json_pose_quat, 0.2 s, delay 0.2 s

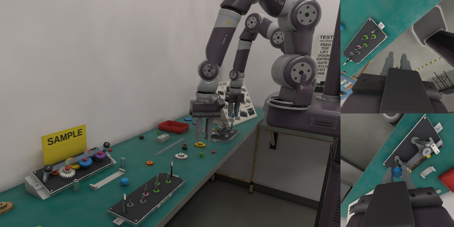R 372 -287 120, 0 0 -100, 61 79 0, 27. L 291 319 177, 0 0 -100, -77 -64 0, 23. Base. Camera -14 1056 450, 50 -83 -24, -85 -52 4
{"right": {"position": [0.372, -0.287, 0.120], "rotation": [0.003, -0.322, -0.947, -0.001], "gripper": 0.027}, "left": {"position": [0.291, 0.319, 0.177], "rotation": [0.000, 0.905, -0.425, -0.001], "gripper": 0.023}, "base": [0.000, 0.000, 0.000]}

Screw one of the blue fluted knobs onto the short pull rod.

{"right": {"position": [0.371, -0.287, 0.113], "rotation": [-0.001, -0.322, -0.947, -0.002], "gripper": 0.021}, "left": {"position": [0.292, 0.319, 0.177], "rotation": [0.000, 0.905, -0.425, 0.000]}}
